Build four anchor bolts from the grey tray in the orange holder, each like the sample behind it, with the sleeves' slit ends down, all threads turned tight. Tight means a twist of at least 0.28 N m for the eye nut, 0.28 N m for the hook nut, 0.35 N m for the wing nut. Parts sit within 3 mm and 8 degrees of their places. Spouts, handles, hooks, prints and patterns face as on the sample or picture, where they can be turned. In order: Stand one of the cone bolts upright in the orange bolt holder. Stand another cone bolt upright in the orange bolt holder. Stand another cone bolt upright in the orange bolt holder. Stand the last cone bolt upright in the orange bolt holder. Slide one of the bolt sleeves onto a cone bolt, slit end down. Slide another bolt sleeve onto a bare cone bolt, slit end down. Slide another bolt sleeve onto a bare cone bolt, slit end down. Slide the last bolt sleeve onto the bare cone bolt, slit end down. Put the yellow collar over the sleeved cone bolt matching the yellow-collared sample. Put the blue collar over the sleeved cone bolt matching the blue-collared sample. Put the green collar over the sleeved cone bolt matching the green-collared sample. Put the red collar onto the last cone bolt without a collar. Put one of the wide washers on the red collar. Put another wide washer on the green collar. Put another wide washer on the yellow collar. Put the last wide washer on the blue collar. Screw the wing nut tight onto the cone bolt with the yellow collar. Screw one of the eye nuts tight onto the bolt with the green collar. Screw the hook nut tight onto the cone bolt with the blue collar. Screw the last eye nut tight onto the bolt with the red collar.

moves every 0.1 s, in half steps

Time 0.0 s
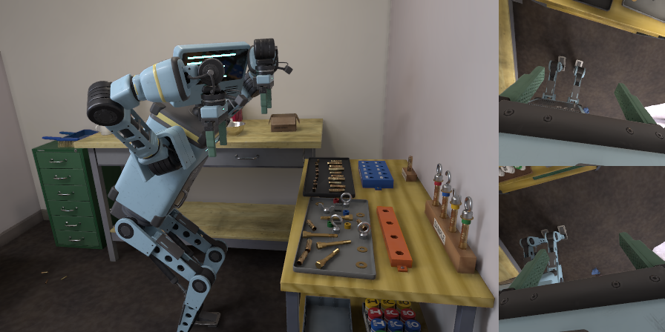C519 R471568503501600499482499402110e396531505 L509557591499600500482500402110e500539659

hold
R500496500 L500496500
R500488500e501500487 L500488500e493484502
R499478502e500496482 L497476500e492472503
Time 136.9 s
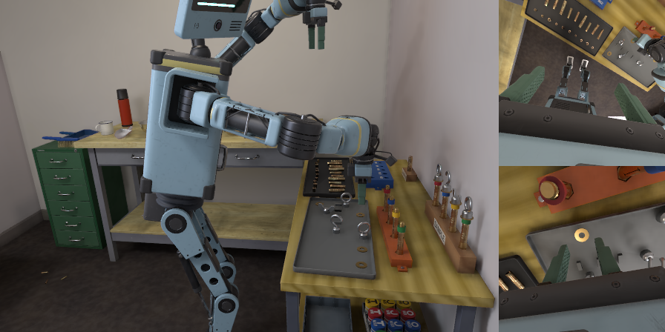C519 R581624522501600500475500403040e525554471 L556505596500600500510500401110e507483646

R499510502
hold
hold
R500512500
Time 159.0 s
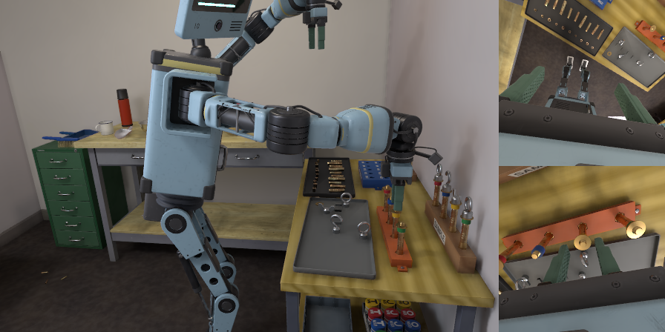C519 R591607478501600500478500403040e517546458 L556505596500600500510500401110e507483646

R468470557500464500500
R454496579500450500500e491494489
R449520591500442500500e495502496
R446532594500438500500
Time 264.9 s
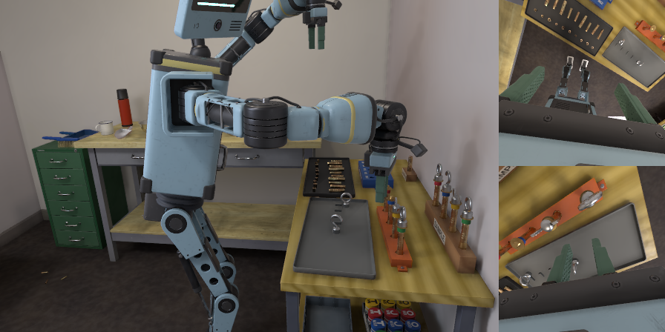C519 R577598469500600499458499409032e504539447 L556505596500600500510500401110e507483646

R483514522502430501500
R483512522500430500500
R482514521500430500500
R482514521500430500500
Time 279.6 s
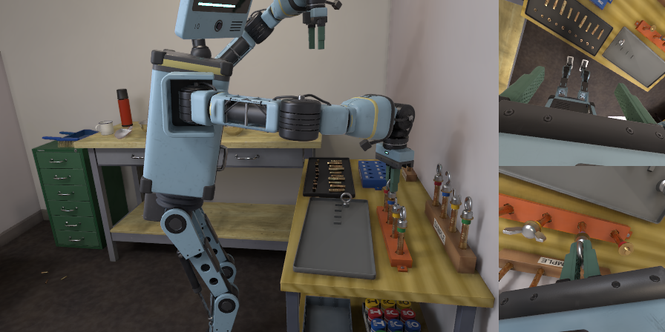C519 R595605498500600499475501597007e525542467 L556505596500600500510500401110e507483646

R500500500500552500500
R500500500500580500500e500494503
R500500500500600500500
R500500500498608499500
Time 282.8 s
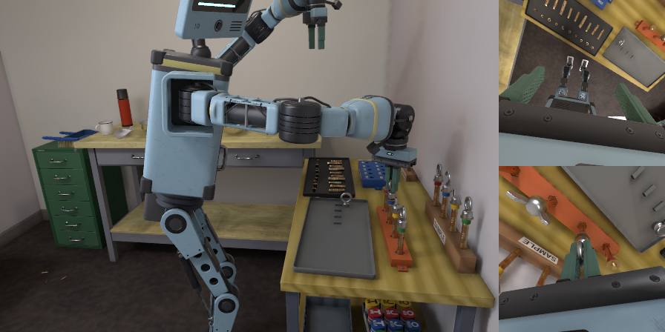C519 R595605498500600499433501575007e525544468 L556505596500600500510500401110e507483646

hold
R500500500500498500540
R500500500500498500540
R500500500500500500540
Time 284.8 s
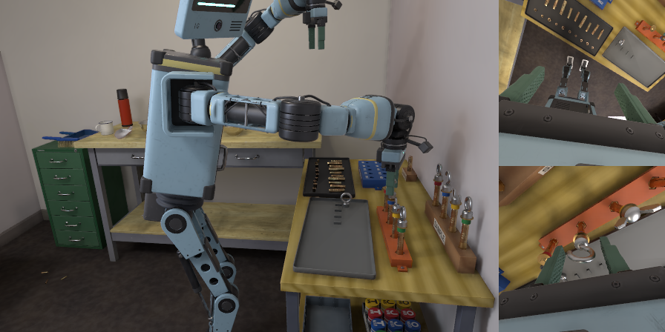C519 R595605498501600499460499408055e525543468 L556505596500600500510500401110e507483646

R500500500500390500500e500496500
R500500500500390500500
R500500500499388502500
R500502500499388502500
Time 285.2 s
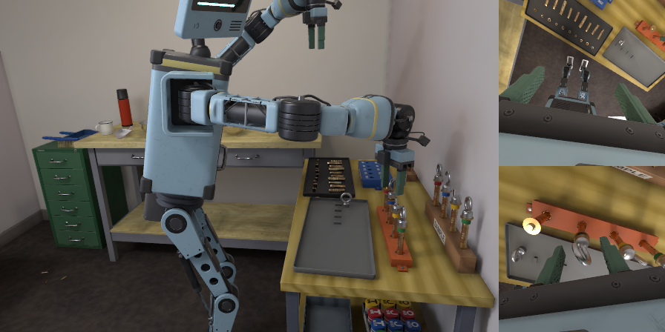C519 R595605498500600499540499408055e525543468 L556505596500600500510500401110e507483646

R500500500500388500500e500496500
R500500500500390500500
R500498500500390500500
R500502500499390502500
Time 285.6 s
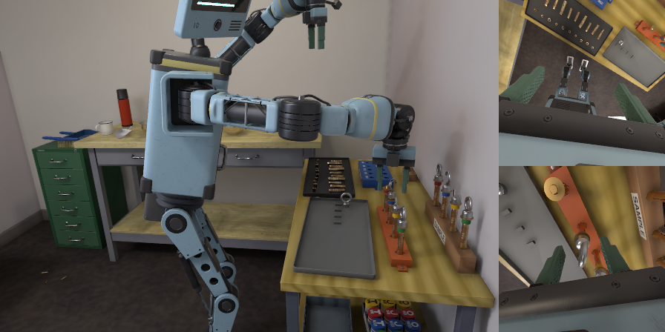C519 R595605498500600499594499467055e525543468 L556505596500600500510500401110e507483646

R500500500500388500500e501494498
R500500500500388500500
R498498499500388500500
R500498500500388500500
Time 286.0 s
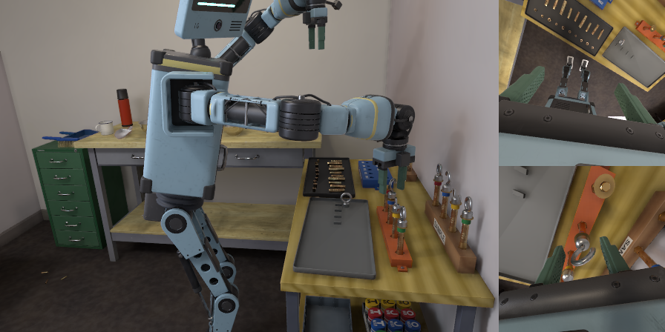C519 R595605498501600499588500547055e525542468 L556505596500600500510500401110e507483646

R500500500500388500500e502496501
R500502500500388500500
R500500500500388500500
R500502500499392502500
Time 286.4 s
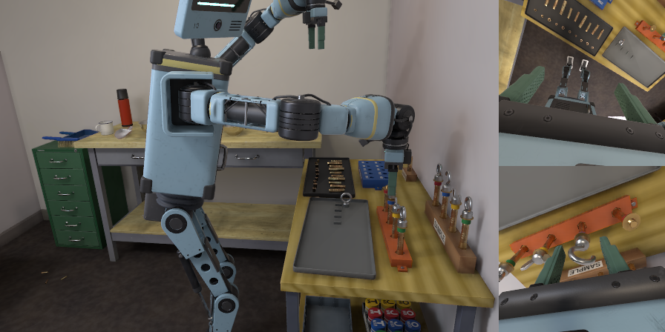C519 R595605498501600499525500597055e525542468 L556505596500600500510500401110e507483646

R500500500499410502500
R500500500500432500500e501494498
R500500500500462500500
R500500500500488500500
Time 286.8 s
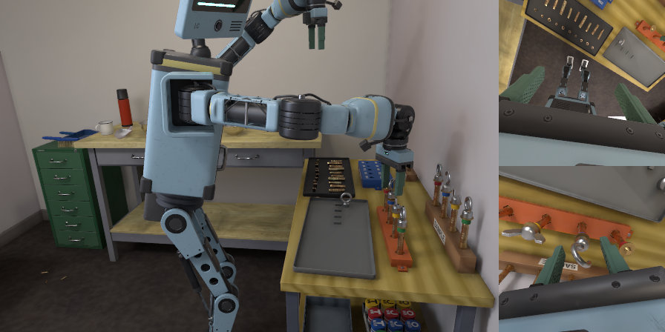C519 R595605498500600499475501597055e525542468 L556505596500600500510500401110e507483646

hold
hold
R500500500500500500460
R500500500500500500460
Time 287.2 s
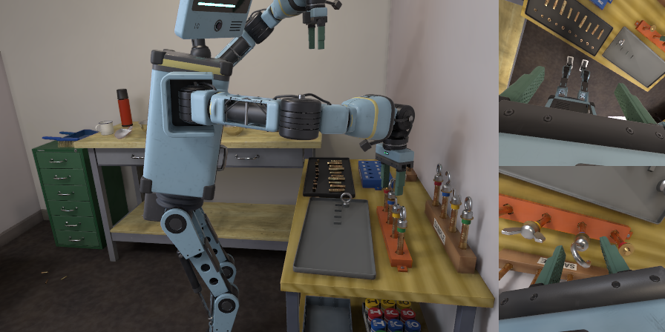C519 R595605498500600499474501597048e525542468 L556505596500600500510500401110e507483646

R500500500500500500460
R500500500500500500466
hold
hold
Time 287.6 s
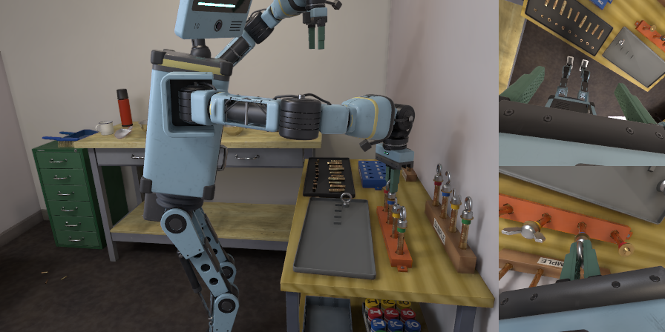C519 R595605498500600499474501597007e525542468 L556505596500600500510500401110e507483646

R500500500500504500500
R500500500500526500500
R500500500500552500500
R500500500500580500500
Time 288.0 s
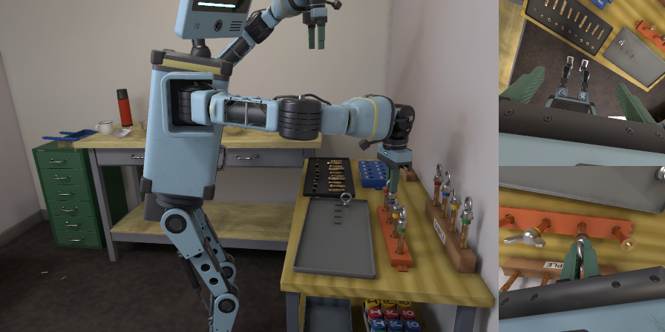C519 R595605498500600499493501600007e525542468 L556505596500600500510500401110e507483646

R500500500500600500500
R500500500500608500500e500496500
R500500500498610499500
R498500499498612499500
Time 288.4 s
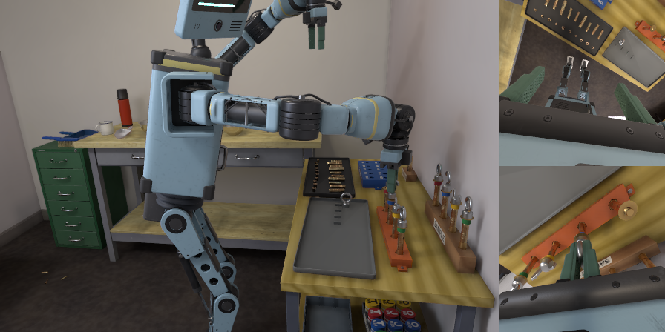C519 R595605498500600499564500577007e525542468 L556505596500600500510500401110e507483646

R500500497500612500500
R500500497500612500500e502496501
R498500499499612502500
R498500499497612500500
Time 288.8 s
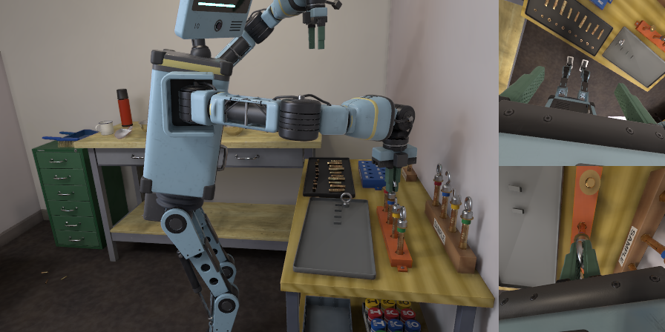C519 R595605498501600500600499504007e525542467 L556505596500600500510500401110e507483646

R498500499499612502500
R498500499499612502500e503496503
R498500499499612502500
R498500499499610502500
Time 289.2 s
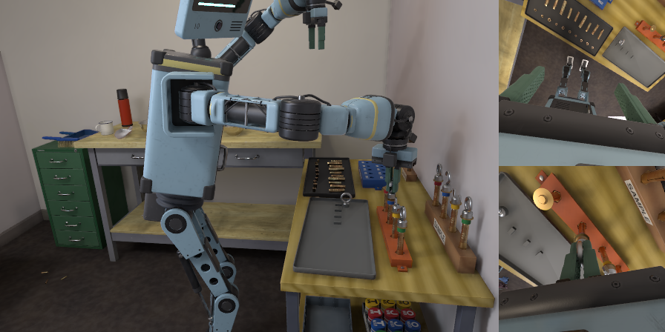C519 R596605498501600500571499430007e525542467 L556505596500600500510500401110e507483646

R498500499499612502500
R498500499499612502500e500498503
R497500500499612502500
R497500500502612501500
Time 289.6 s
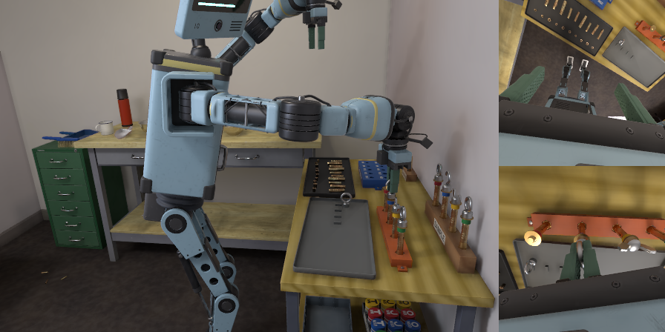C519 R596605498501600499497499400007e525543467 L556505596500600500510500401110e507483646

R497500500502612501500e502498501
R497500500502610501500
R497500500500612503500
R499500502500610503500
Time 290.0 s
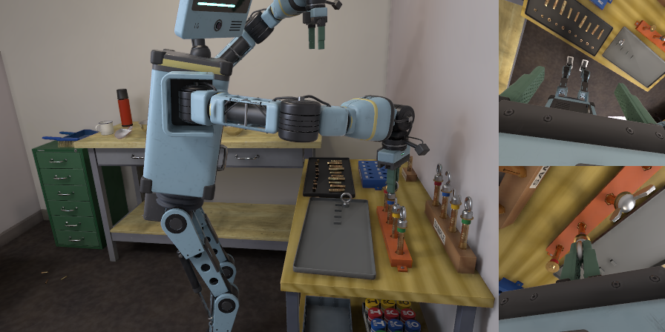C519 R595605498501600499424500435007e525543467 L556505596500600500510500401110e507483646

R499500502502610501500e502498501
R499500502500612500500
R499500502500612500500
R499500502500610500500
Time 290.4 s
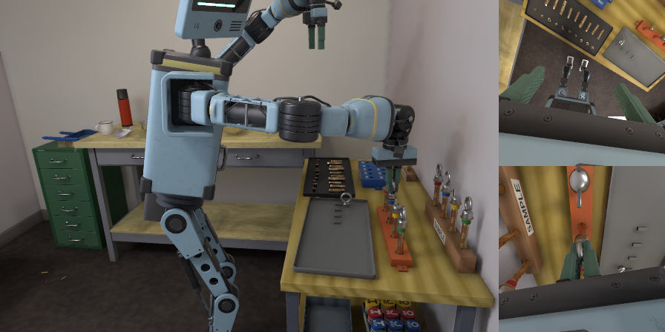C519 R595605498501600499401501511007e525543468 L556505596500600500510500401110e507483646

R499500502501608498500e498498499
R500500500501592498500
R500500500503568500500
R500500500500538500500
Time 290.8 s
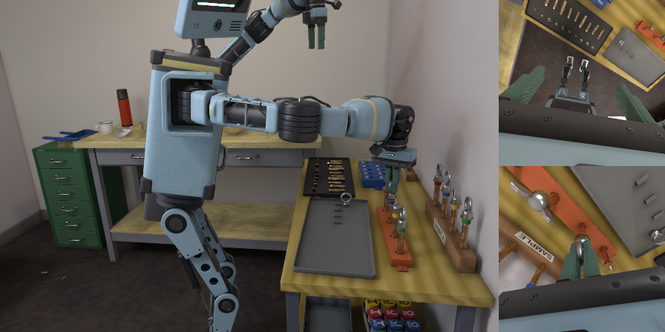C519 R595605498501600499429501570007e525543468 L556505596500600500510500401110e507483646

hold
R500500500500502500500
hold
R500500500500500500540
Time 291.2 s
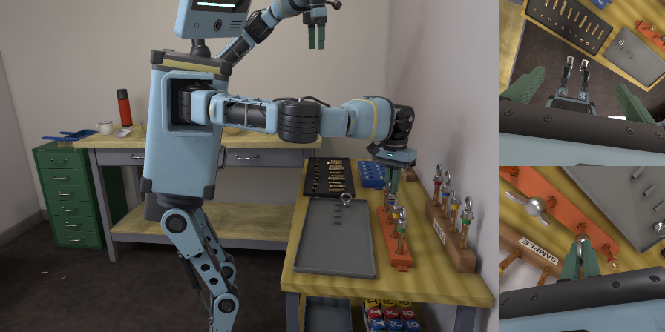C519 R595605498501600499433501575007e525543468 L556505596500600500510500401110e507483646

R500500500500500500540
R502500501500500500540
R500500500500500500529
R500500500
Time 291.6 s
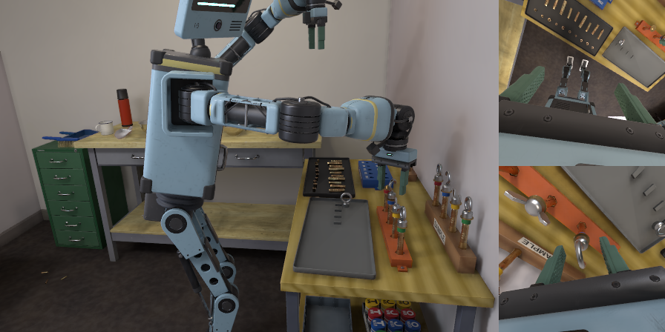C519 R595605498501600499433501575054e525543468 L556505596500600500510500401110e507483646

hold
R500500500500496500500
R500500500500474500500
R500500500500448500500
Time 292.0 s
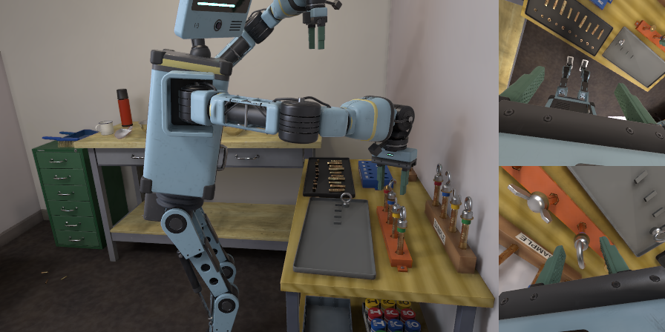C519 R595605498501600499424501565054e525543468 L556505596500600500510500401110e507483646

R500500500500420500500e500494500
R500500500502400501500
R500498500500390500500
R500502500499390502500
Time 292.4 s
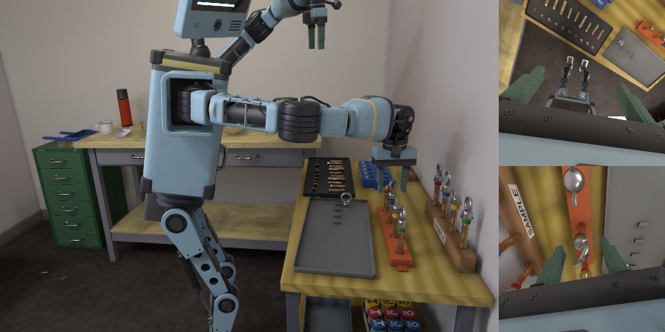C519 R595605498501600499400501498054e525543468 L556505596500600500510500401110e507483646

R500500500499388502500e503496500
R500500500500388500500
R500500500500390500500
R500498500500388500500
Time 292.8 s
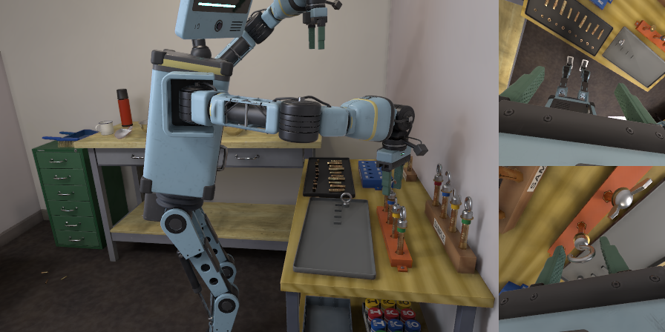C519 R595605498501600499433500425054e525543467 L556505596500600500510500401110e507483646

R500500500499388502500e500494503
R500500500499388502500
R502498501500388500500
R498502499500388503500
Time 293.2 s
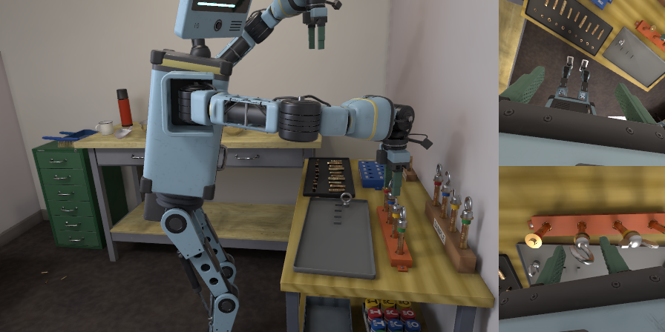C519 R595605498501600499510499401054e525543468 L556505596500600500510500401110e507483646

R498500499499388502500e502496501
R500500500500388500500
R500500500500388500500
R500502500500388500500
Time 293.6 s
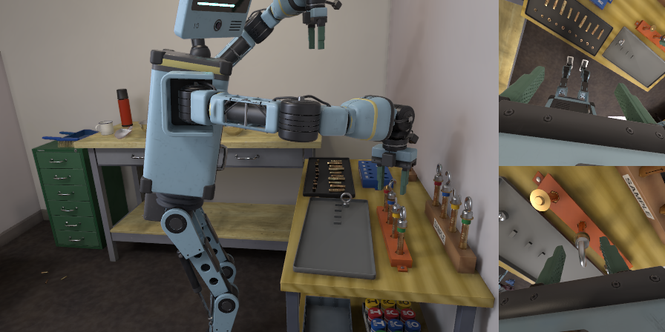C519 R595605498501600499580499440054e525543468 L556505596500600500510500401110e507483646

R502500501500390500500e502494501
R500500500499388502500
R500498500499388502500
R500502500500390500500
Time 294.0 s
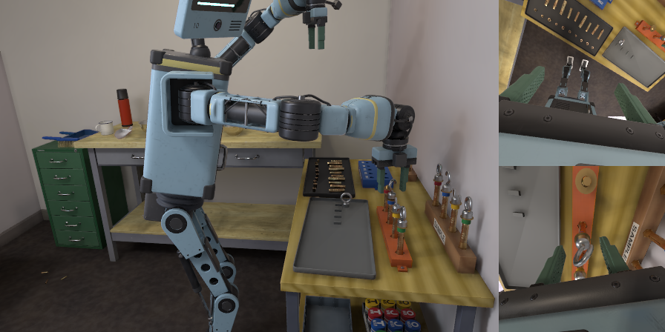C519 R595605498500600499598500518054e525542468 L556505596500600500510500401110e507483646

R500500500500390500500e500498497
R500500500500388500500
R500500500500390500500
R500500500500390500500e500496500
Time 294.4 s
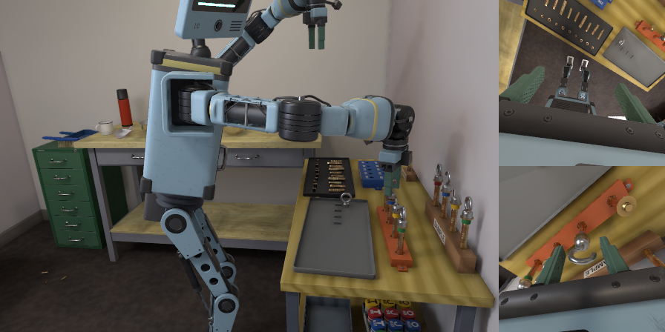C519 R595605498501600499554500584054e525543468 L556505596500600500510500401110e507483646

R500500500499388502500
R500498500499392502500
R500500500500410500500
R500500500500430500500
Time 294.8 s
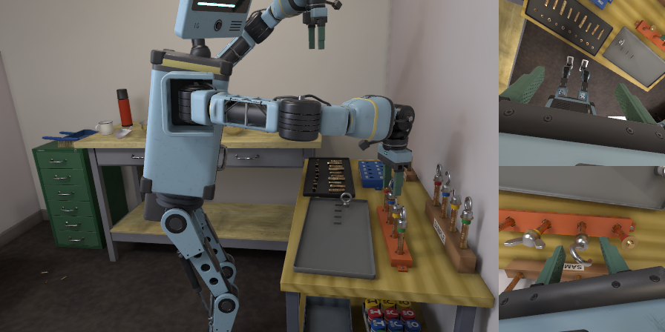C519 R595605498501600499485501599054e525542468 L556505596500600500510500401110e507483646

R500500500500462500500
R500500500
R500500500500498500500
hold
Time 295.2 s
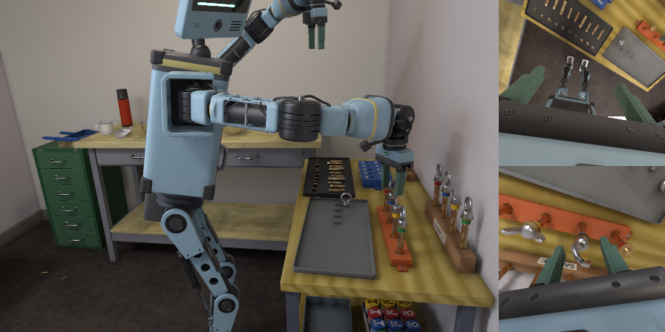C519 R595605498501600499474501596054e525543468 L556505596500600500510500401110e507483646

hold
R500500500500500500460
R500500500500500500460
R500500500500500500460
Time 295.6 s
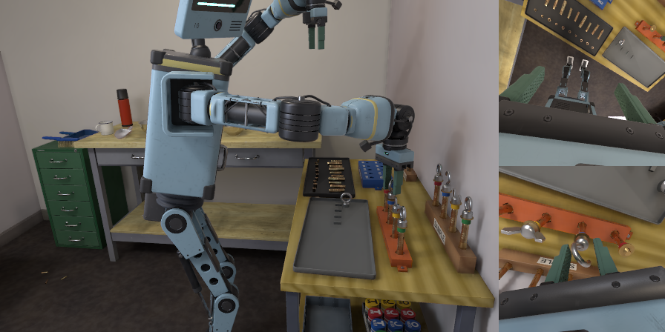C519 R595605498501600499474501596028e525543468 L556505596500600500510500401110e507483646

R500500500500502500464
hold
hold
R500500500500504500500
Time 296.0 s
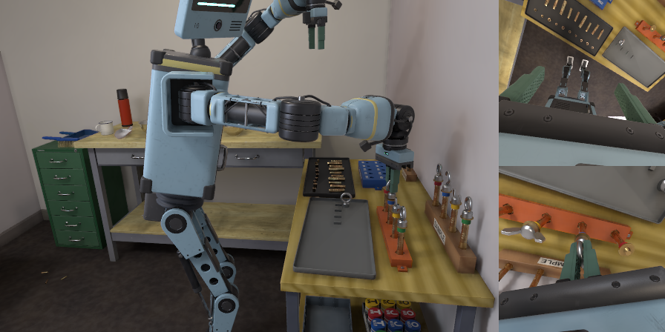C519 R595605498501600499475501597007e525543468 L556505596500600500510500401110e507483646

R500500500500524500500e500494500
R500500500500550500500
R500500500500580500500
R500500500500600500500
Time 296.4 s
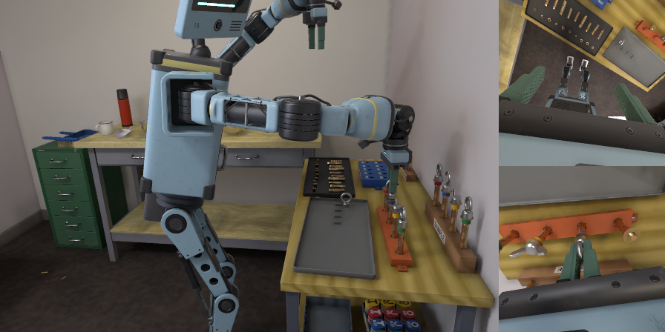C519 R595605498500600499519501598007e525542468 L556505596500600500510500401110e507483646

R500500500500610500500e500496500
R500500500500610500500
R498500499500612500500
R498500499500610500500
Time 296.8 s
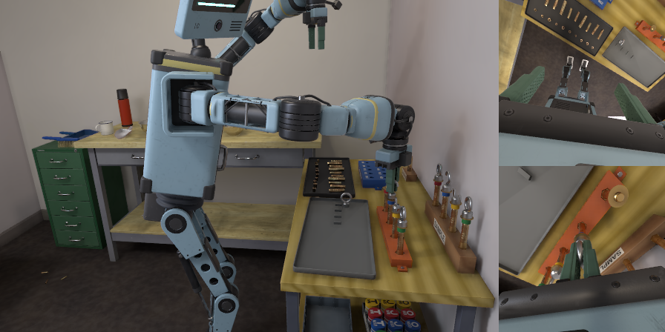C519 R595605498501600500585500553007e525542468 L556505596500600500510500401110e507483646

R498500499500612500500e500498500
R500500500500612500500
R498500499499612502500
R498502499499610502500e503498503
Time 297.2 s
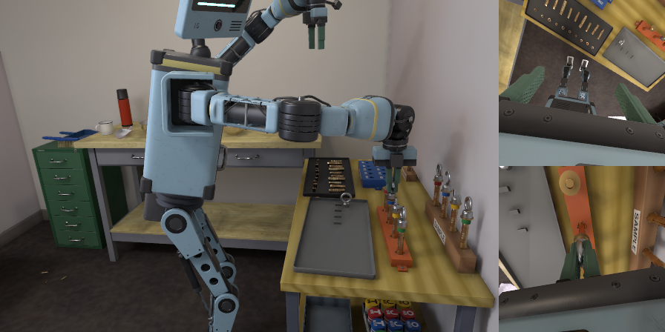C519 R595605498501600500597499474007e525543468 L556505596500600500510500401110e507483646

R498500499499610502500
R498500499499612502500
R498500499499612502500
R498500499500612500500e502498501
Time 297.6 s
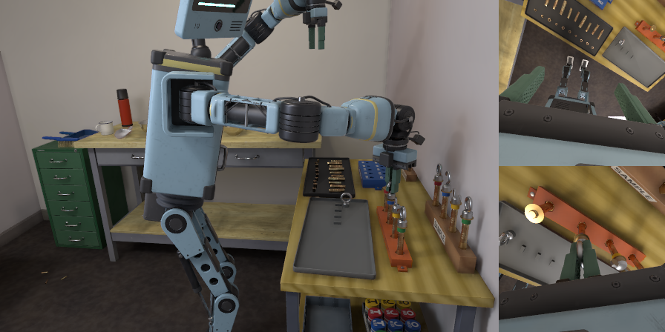C519 R596605498501600499546499411007e525543468 L556505596500600500510500401110e507483646

R498500499500612500500
R498500499499610502500
R497502500499610502500e503498503
R497502500500612500500
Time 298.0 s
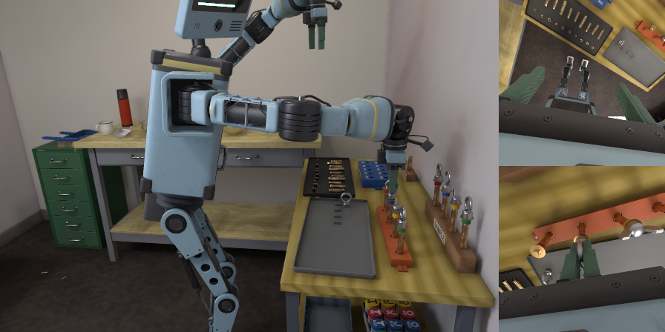C519 R595605498501600499466499406007e525543468 L556505596500600500510500401110e507483646

R497500500502612501500
R498500499502612501500
R499502502502610501500e502498504
R499500502502612501500
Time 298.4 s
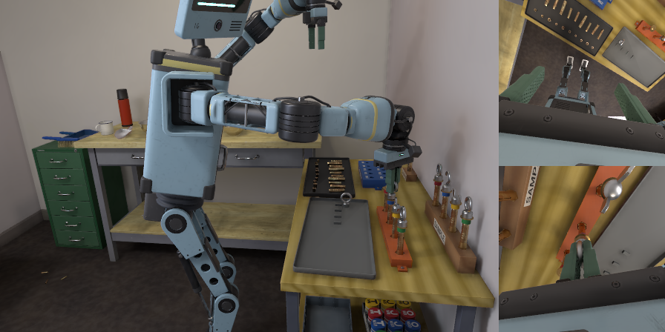C519 R595605498501600499408501461007e525543467 L556505596500600500510500401110e507483646

R499500502500612500500
R499500502502610501500
R500500500502612501500e502498501
R500500500502608501500
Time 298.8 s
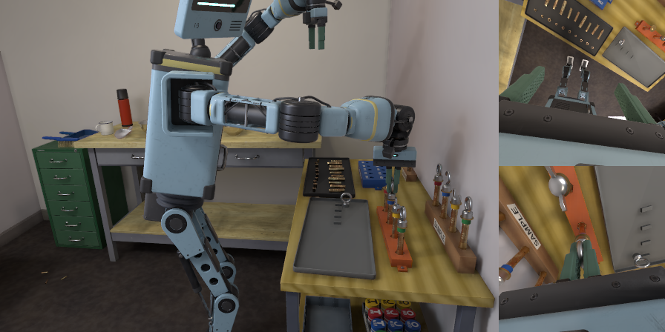C519 R595606498501600499409501541007e525543468 L556505596500600500510500401110e507483646

R499500502500590500500
R499500502500570500500
R500500500500538500500
R500500500500514500500
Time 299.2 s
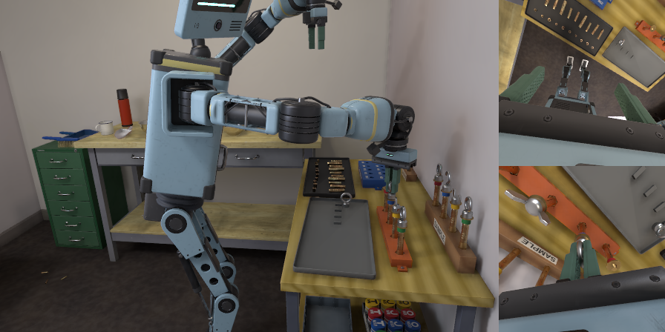C519 R595606498501600499433501574007e525544468 L556505596500600500510500401110e507483646

hold
hold
R500500500500498500540
R500500500500500500540
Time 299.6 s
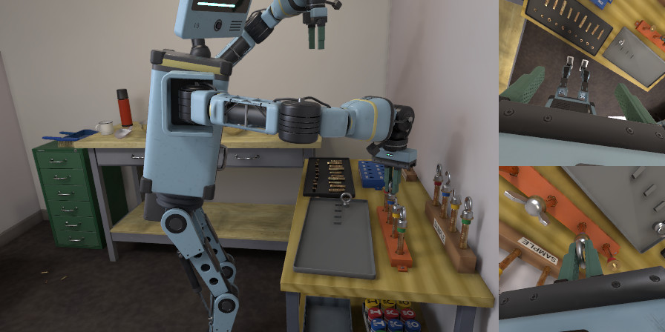C519 R595606498501600499433501574018e525544468 L556505596500600500510500401110e507483646

R500500500500500500540
R500500500500500500529
hold
hold
